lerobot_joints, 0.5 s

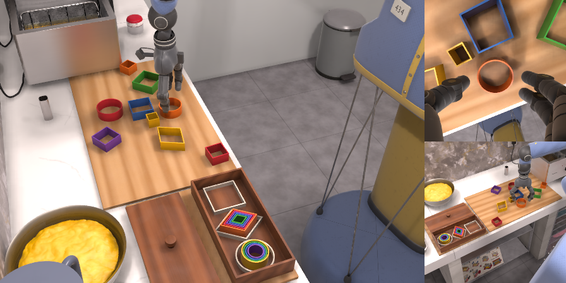R joints 117 50 -131 113 -68 9 -85, 687 -364 74, -2 -2 -100, -60 -80 3, 82, tips 0 -53 176, 15 51 178, -15 51 178. Torso joints 641. Base. Camera 1139 752 958, -35 -66 -67, -88 47 0
{"j1.pos": 117.3, "j2.pos": 49.6, "j3.pos": -130.6, "j4.pos": 113.0, "j5.pos": -67.6, "j6.pos": 9.1, "j7.pos": -84.6, "grip.pos": 54, "thumb_x.pos": 0.0, "thumb_y.pos": -52.8, "thumb_z.pos": 176.4, "index_x.pos": 15.2, "index_y.pos": 51.4, "index_z.pos": 178.0, "middle_x.pos": -15.2, "middle_y.pos": 51.3, "middle_z.pos": 178.1, "t1.pos": 641.4, "forward.pos": 0.0, "left.pos": 0.0, "turn_left.pos": 0.0}

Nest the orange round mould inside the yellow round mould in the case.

{"j1.pos": 116.1, "j2.pos": 50.1, "j3.pos": -129.2, "j4.pos": 112.8, "j5.pos": -68.4, "j6.pos": 8.4, "j7.pos": -85.1, "grip.pos": 54, "thumb_x.pos": 0.0, "thumb_y.pos": -53.3, "thumb_z.pos": 176.4, "index_x.pos": 15.2, "index_y.pos": 51.7, "index_z.pos": 178.0, "middle_x.pos": -15.2, "middle_y.pos": 51.4, "middle_z.pos": 178.2, "t1.pos": 642.0, "forward.pos": 0.0, "left.pos": 0.0, "turn_left.pos": 0.0}
